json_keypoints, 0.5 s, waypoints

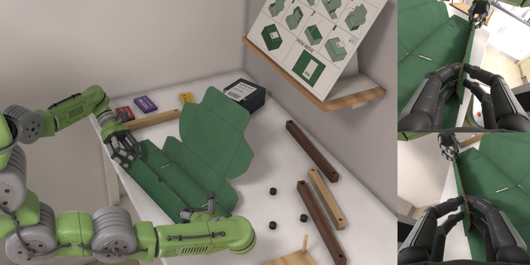R 544 -148 43, -2 88 -48, 94 -15 -31, 0, tips 19 -5 144, 18 7 146, -18 7 147, -18 -5 146. L 538 160 43, 2 -88 -47, -93 -19 31, 0, tips 19 5 144, 18 -7 146, -18 -8 147, -18 5 146. Base. Camera -37 -1046 1125, 46 66 -59, 82 -57 0
{"right": {"points": [546.6, -253.4, 99.7, 535.1, -146.3, 45.7, 553.9, -149.3, 39.6], "thumb": [18.5, -4.9, 144.1], "index": [18.4, 6.8, 146.0], "middle": [-18.4, 7.4, 147.1], "ring": [-18.4, -4.8, 146.0]}, "left": {"points": [535.7, 265.6, 100.1, 528.8, 158.1, 46.3, 547.4, 161.9, 40.1], "thumb": [18.5, 4.7, 143.8], "index": [18.4, -7.0, 146.0], "middle": [-18.4, -7.6, 147.2], "ring": [-18.4, 4.7, 146.4]}, "base": [0.0, 0.0, 0.000]}

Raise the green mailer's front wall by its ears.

{"right": {"points": [549.2, -259.4, 101.0, 533.0, -154.5, 44.0, 552.9, -152.9, 44.9], "thumb": [18.7, 9.4, 136.0], "index": [17.9, -16.5, 132.0], "middle": [-18.9, -16.6, 131.5], "ring": [-18.9, 16.2, 132.6]}, "left": {"points": [539.1, 271.7, 100.8, 527.0, 166.4, 43.6, 546.9, 165.5, 44.5], "thumb": [18.7, -9.6, 136.3], "index": [18.4, 15.8, 132.5], "middle": [-18.4, 16.4, 132.7], "ring": [-18.4, -17.8, 132.1]}}
